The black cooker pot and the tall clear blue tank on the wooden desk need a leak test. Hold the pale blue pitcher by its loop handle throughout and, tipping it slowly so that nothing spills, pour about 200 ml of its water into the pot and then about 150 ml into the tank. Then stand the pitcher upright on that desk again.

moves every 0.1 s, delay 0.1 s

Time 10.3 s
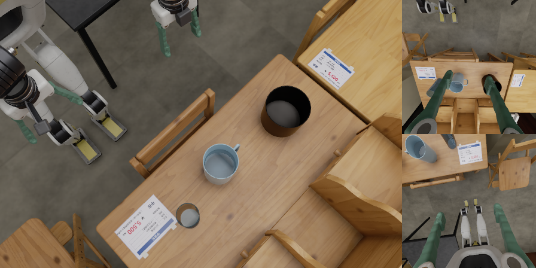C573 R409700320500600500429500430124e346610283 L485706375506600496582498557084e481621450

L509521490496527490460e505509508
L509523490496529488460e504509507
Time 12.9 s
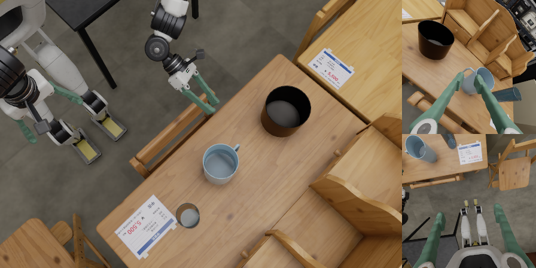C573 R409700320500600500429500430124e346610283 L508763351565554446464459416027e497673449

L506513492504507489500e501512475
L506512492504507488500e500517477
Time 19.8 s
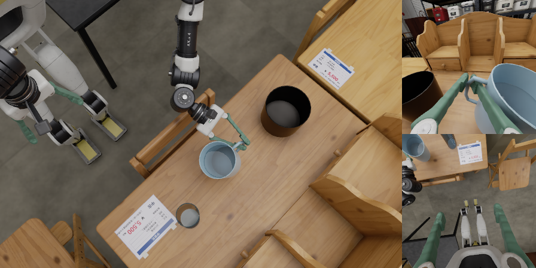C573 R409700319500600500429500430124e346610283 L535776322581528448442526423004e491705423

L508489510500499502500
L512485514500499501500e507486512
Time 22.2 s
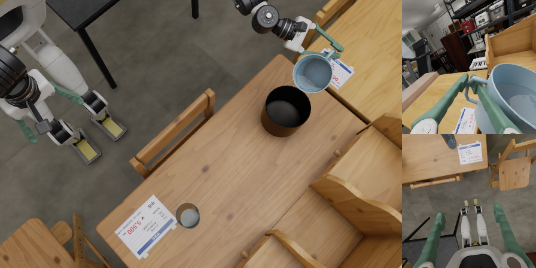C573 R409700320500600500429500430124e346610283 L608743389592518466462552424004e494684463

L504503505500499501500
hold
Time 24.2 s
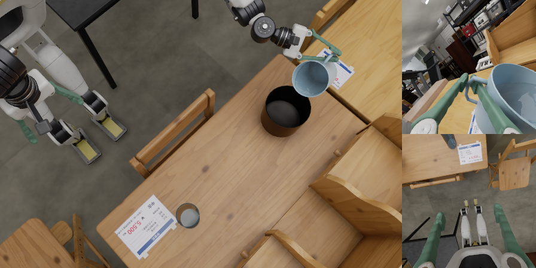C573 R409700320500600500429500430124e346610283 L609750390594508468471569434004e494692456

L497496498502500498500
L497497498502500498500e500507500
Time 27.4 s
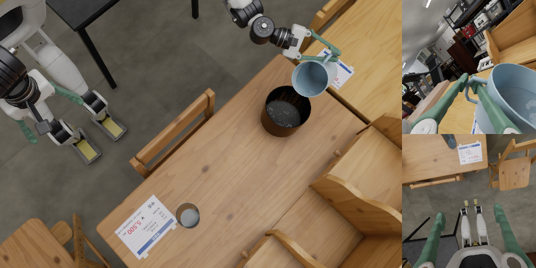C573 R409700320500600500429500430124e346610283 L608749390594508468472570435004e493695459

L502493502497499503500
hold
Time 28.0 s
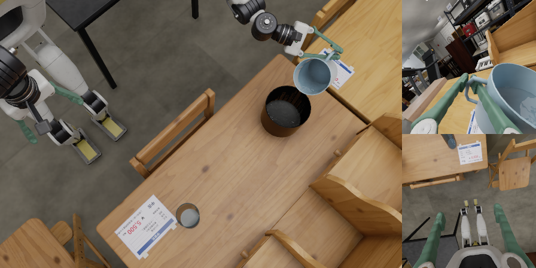C573 R409700320500600500429500430124e346610283 L609748390594510468469566431004e493694461

hold
L499497500
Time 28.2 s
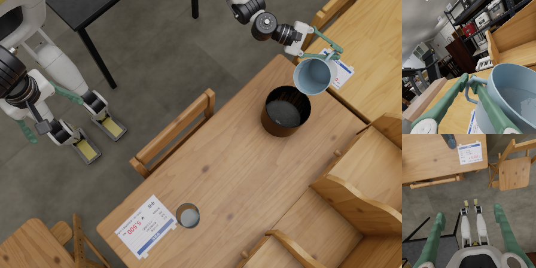C573 R409700320500600500429500430124e346610283 L609748390594510468469566431004e493694461

L499496500
hold
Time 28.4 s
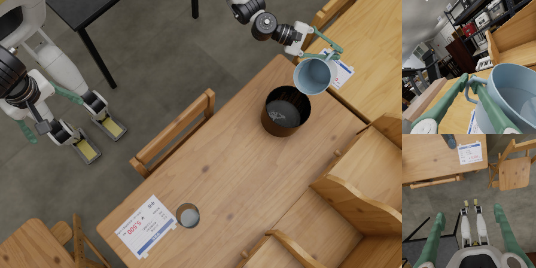C573 R409700320500600500429500430124e346610283 L609748390594510468469566431004e493693461

hold
hold
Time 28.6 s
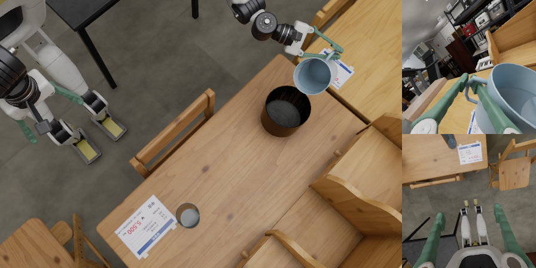C573 R409700320500600500429500430124e346610283 L609747390594510468469566431004e493693461

hold
hold
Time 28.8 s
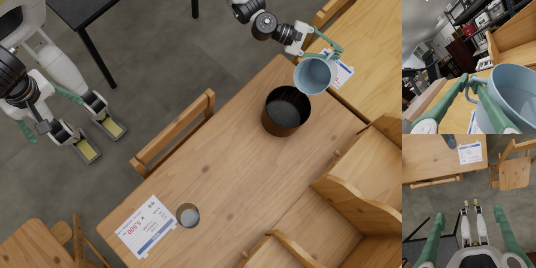C573 R409700320500600500429500430124e346610283 L609747390594510468469566431004e493693461

hold
L496494497
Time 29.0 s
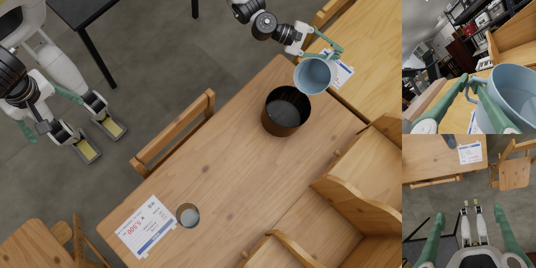C573 R409700320500600500429500430124e346610283 L609747390594510468469566431004e493693461

L493490493499501501500
L490485488499501501500
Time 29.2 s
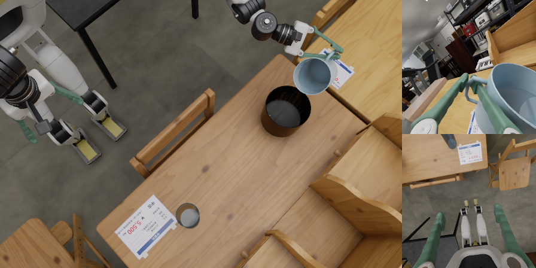C573 R409700320500600500429500430124e346610283 L609747390594511468469566431003e493693461

L486483483
L482481477499502500500
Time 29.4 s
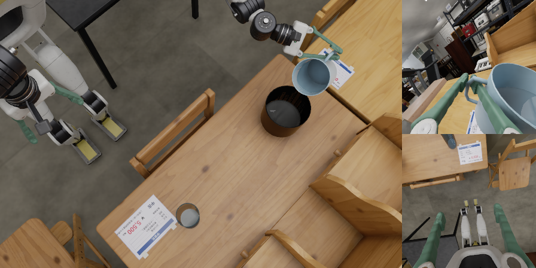C573 R409700320500600500429500430124e346610283 L607745389594511467468566431003e493691462

L478482472499503500500
L474486466499504500500e503493495
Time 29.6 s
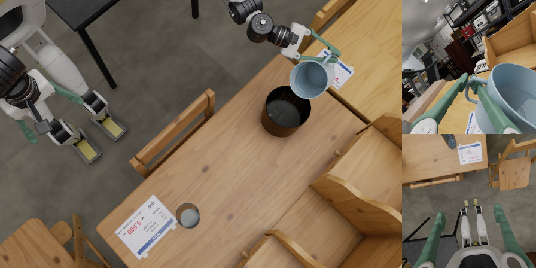C573 R409700320500600500429500430124e346610283 L603741383594511466468566432003e493690463

L470491461499504500500e504495490
L468496460499504501500
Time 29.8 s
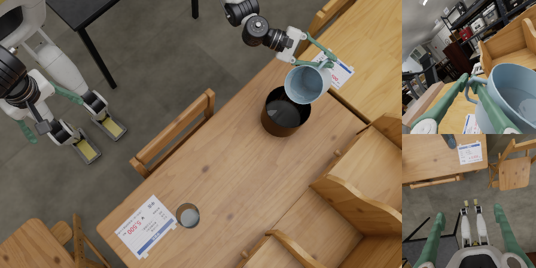C573 R409700320500600500429500430124e346610283 L598738376593511464466566433003e493688462

L468498459499504501500
L469496459499504500500
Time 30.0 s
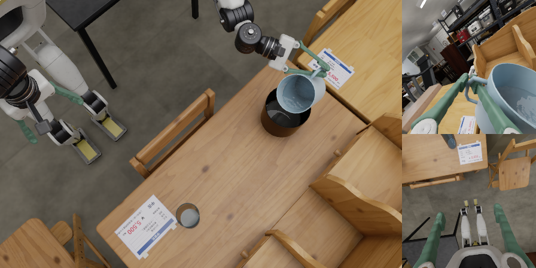C573 R409700320500600500429500430124e346610283 L591738368592511462464566434003e494688460

L469498460499504500500
L468498460499504500500
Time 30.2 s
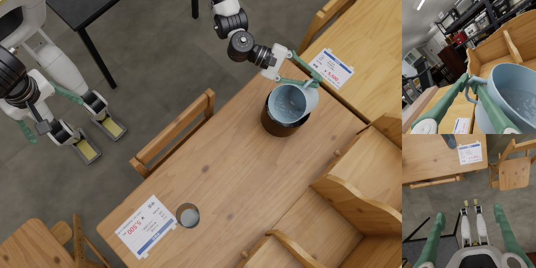C573 R409700320500600500429500430124e346610283 L585737359591511459463566435003e495689456

L468499460500504501500e503502477
L468500460499504501500e503501473
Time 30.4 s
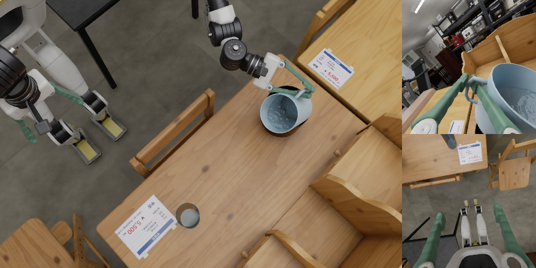C573 R409700320500600500429500430124e346610283 L578737350589510457461566436003e495690452

L468499460499504500500e501503473
L468500460500504501500
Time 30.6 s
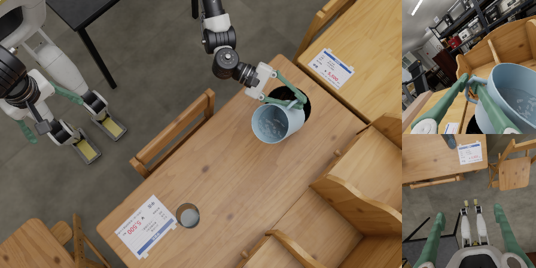C573 R409700320500600500429500430124e346610283 L571738342588510454460566437003e496690446

L468500460499504501500
L468501460499504501500
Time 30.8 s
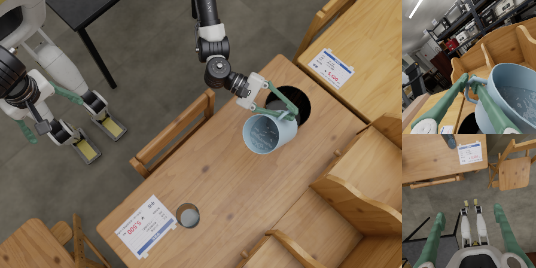C573 R409700320500600500429500430124e346610283 L565738333587510452458567439003e496691440

L468501460499504501500
L468499460500504501500
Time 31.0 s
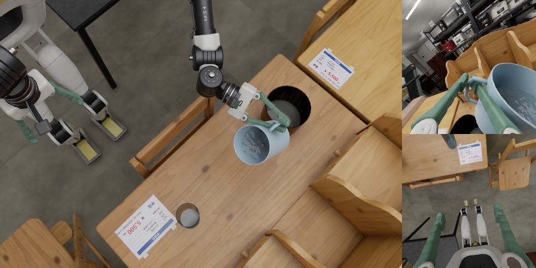C573 R409700320500600500429500430124e346610283 L558739324586510449456567440003e495693434

L467501461500504501500
L467500461499504501500
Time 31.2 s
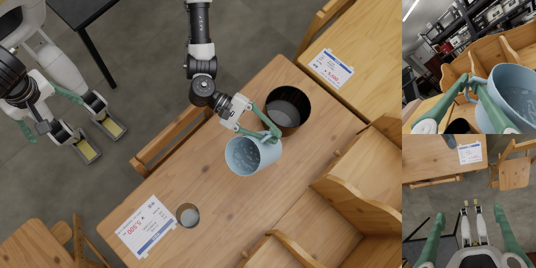C573 R409700320500600500429500430124e346610283 L551739316584510447455567441003e494694427

L468501461499504501500
L468500461500504500500
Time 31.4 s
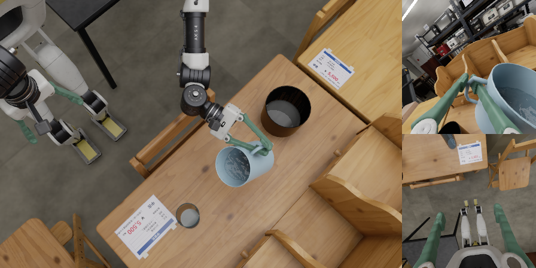C573 R409700320500600500429500430124e346610283 L544740307583510445453567442003e493696421

L468500462500504501500
L471500465500503501500
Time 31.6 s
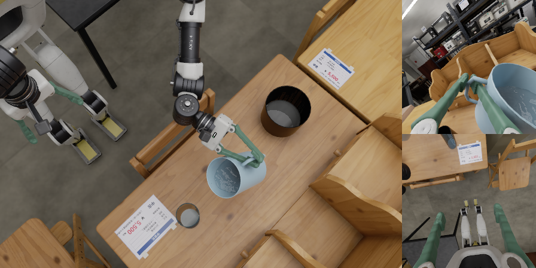C573 R409700320500600500429500430124e346610283 L538740299581510442452567443004e491697414

L475500469500503501500
L479500475500503501500
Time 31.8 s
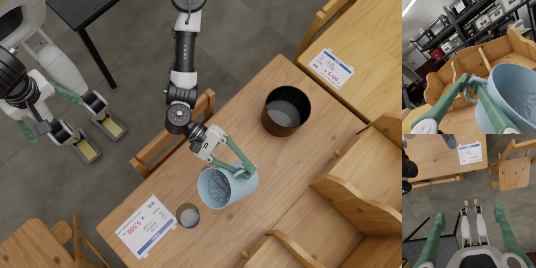C573 R409700319500600500429500430124e346610283 L531740291580510441451567445004e488698407

L483499480
L487499486
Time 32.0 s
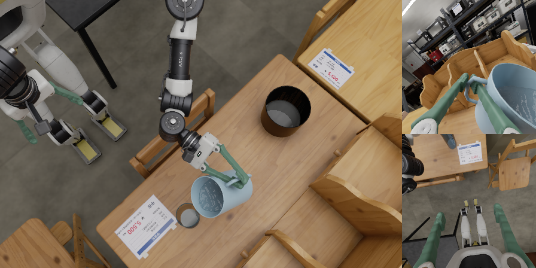C573 R409700319500600500429500430124e346610283 L527741285579510439450567446003e486699403

L490499491500501501500
L495498496
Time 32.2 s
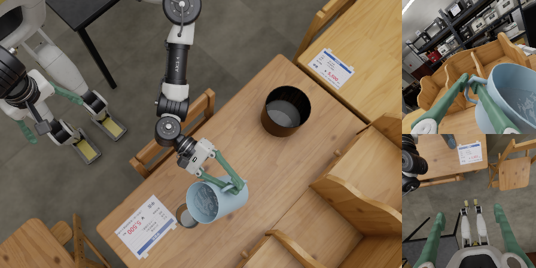C573 R409700319500600500429500430124e346610283 L524741281578510439449567446003e484700400

L498498499
hold
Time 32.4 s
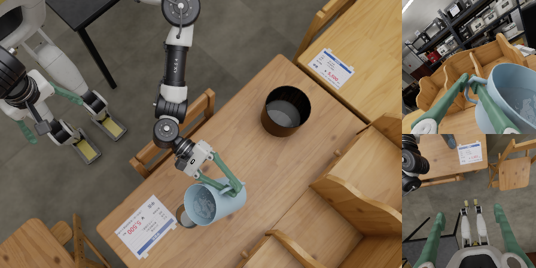C573 R409700319500600500429500430124e346610283 L523741280578510438449567446003e484700399

hold
hold
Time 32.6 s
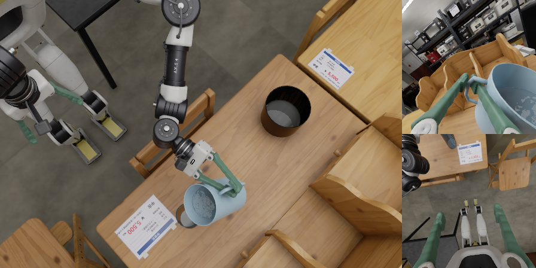C573 R409700320500600500429500430124e346610283 L523741280578510438449567447003e484700399

hold
hold
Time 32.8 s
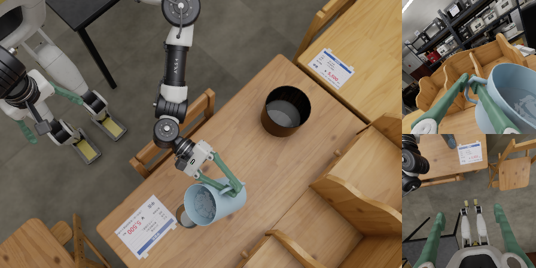C573 R409700319500600500429500430124e346610283 L523741280578510438449567447003e484700399

L499498501
hold
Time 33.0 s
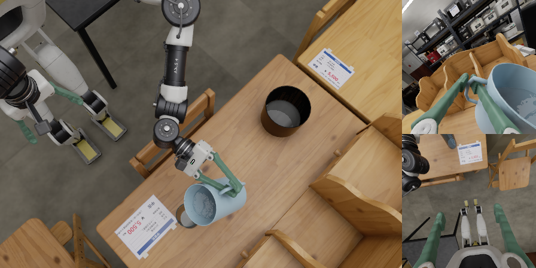C573 R409700319500600500429500430124e346610283 L523741280578510438449567447003e484700399

hold
hold
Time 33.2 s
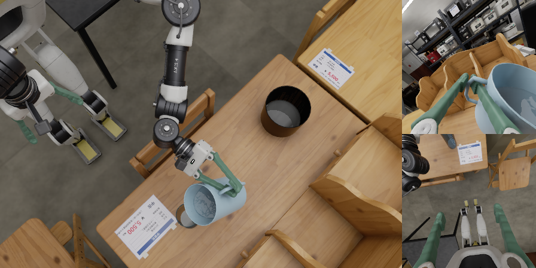C573 R409700319500600500429500430124e346610283 L523741280578510438449567447003e484700399

hold
hold
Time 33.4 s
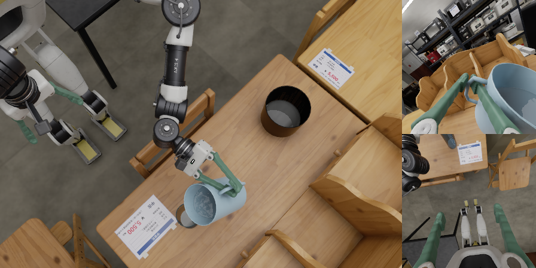C573 R409700319500600500429500430124e346610283 L523741280578510438449567447003e484700399

L498499499500500498500
L497499498501500495500
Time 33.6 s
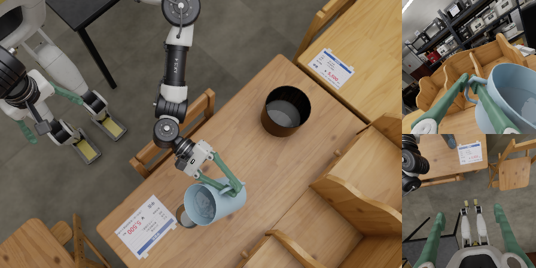C573 R409700319500600500429500430124e346610283 L523741280578510438449567447003e484700399

L495499498503500493500
L494498498504500493500
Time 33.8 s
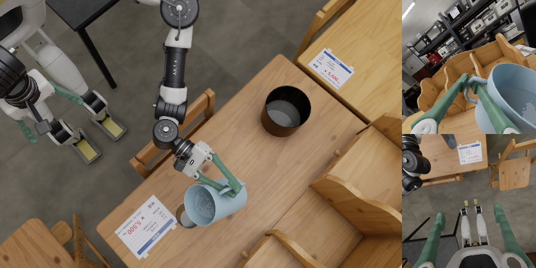C573 R409700320500600500429500430124e346610283 L523741280578507438452570447003e483700397

L494497498503500494500
L495496498502500495500
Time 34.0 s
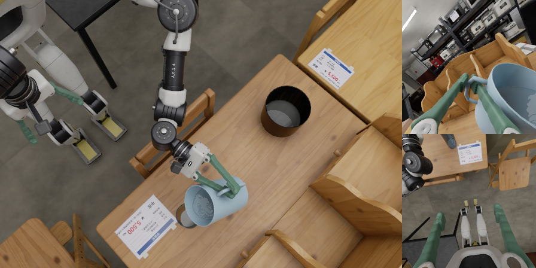C573 R409700319500600500429500430124e346610283 L521741279579505438456574450003e482699395

L496496499502500496500
L496497499501500497500
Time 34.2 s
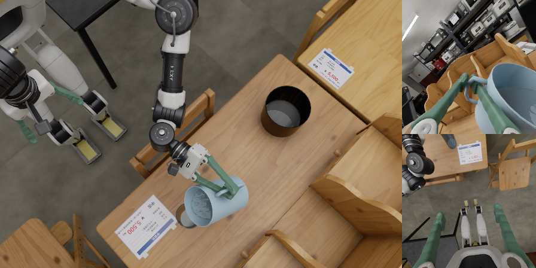C573 R409700320500600500429500430124e346610283 L520741279579502438459577451003e481698392

L497497499501500498500
L497496499501500498500
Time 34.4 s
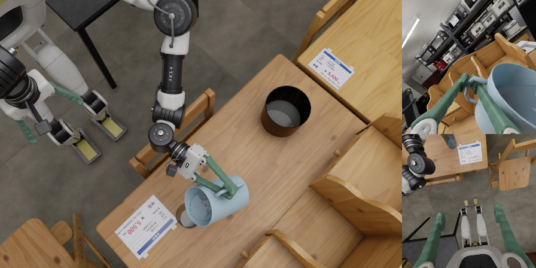C573 R409700319500600500429500430124e346610283 L520741279579501438461579452003e481697391

L497495500501500497500
L497496500501500497500
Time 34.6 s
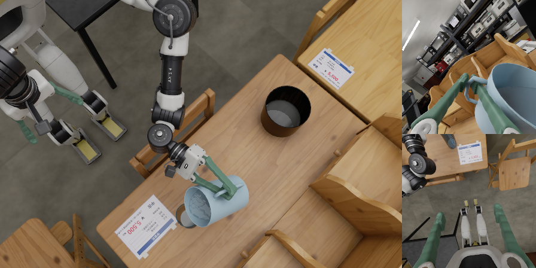C573 R409700319500600500429500430124e346610283 L519741278579500438462580453003e480697390

L497497499501500497500
L497497499501500498500
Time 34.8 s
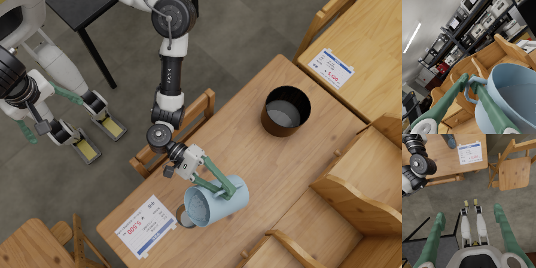C573 R409700319500600500429500430124e346610283 L519740278579499438465581454003e480696389

L497496499501500498500
L497496499501500497500
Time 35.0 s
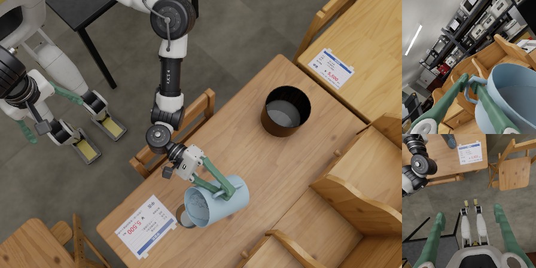C573 R409700319500600500429500430124e346610283 L518740278579498438467582454003e479696388

L497496499501500497500
L497496499501500498500
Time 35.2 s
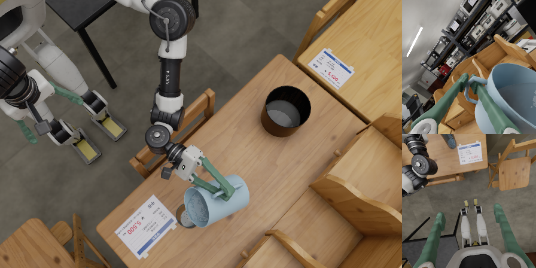C573 R409700319500600500429500430124e346610283 L518739278578496438468584455003e479695387

L496496499501500498500
L496496499501500497500
